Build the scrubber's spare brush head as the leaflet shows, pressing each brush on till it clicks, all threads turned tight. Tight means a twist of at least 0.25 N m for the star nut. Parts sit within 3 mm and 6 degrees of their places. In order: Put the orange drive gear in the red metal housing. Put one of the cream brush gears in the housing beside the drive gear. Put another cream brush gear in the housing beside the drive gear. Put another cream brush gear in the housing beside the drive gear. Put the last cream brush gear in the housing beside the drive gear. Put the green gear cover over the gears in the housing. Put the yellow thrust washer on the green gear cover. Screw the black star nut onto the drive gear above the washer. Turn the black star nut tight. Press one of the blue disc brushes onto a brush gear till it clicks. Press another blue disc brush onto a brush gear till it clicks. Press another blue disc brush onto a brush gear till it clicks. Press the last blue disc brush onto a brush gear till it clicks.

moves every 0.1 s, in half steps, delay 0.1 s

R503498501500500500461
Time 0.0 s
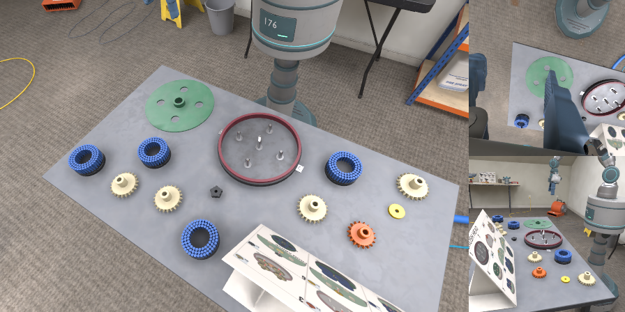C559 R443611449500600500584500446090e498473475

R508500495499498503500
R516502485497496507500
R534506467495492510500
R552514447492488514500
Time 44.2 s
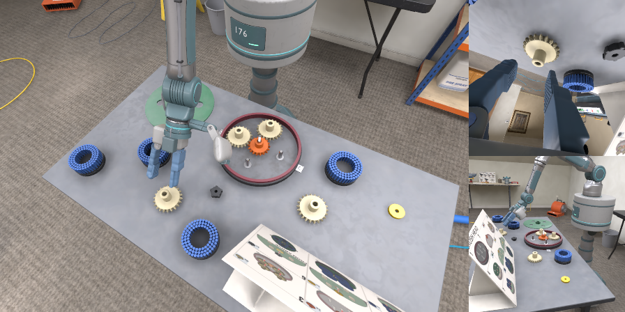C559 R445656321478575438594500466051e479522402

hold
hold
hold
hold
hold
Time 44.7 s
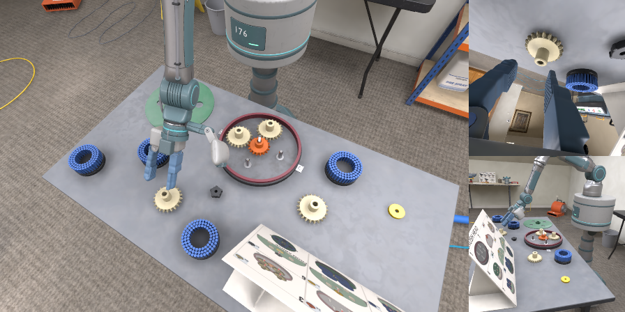C559 R445656320477575437594500466051e479523402

R503498501
hold
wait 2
R499502496
R497508491
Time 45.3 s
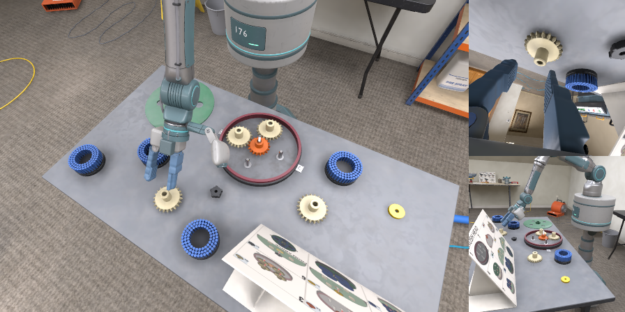C559 R445656320477575437594500466051e479524401

R494520483
R492530479500500500500
R494538483
R496538489
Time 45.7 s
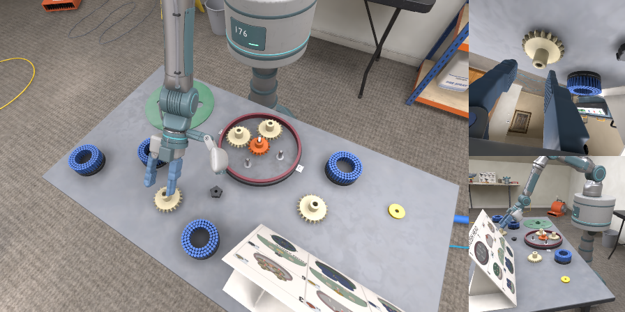C559 R443662316477575438594500466051e478531399

R496530495
R497520499
hold
hold
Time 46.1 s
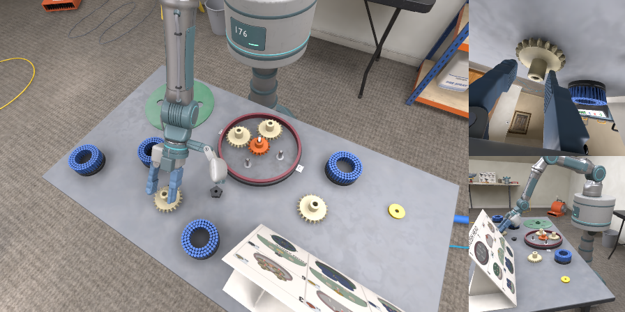C559 R443668315477575438594500466051e478536398

R501498502
R501498502500500500460
R501498502500500500460
R501496502500500500460
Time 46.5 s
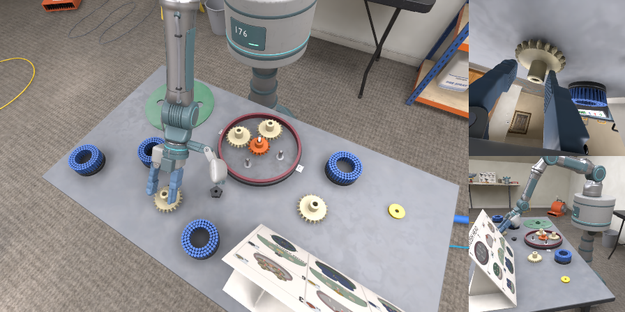C559 R443668315477575438594500466051e478536398

R501496504500500500460
R501498504500500500473
R501496502
hold
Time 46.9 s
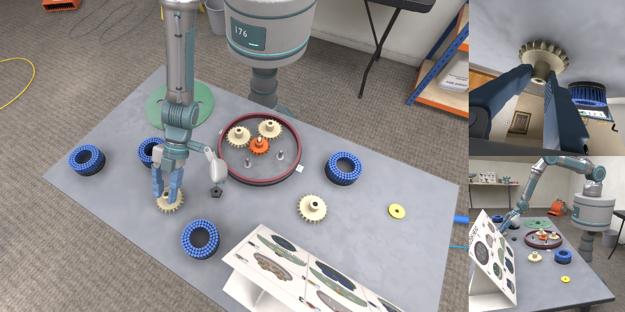C559 R443668315477575438594500466026e478536398

hold
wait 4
R499482503
R501466504
R512442510
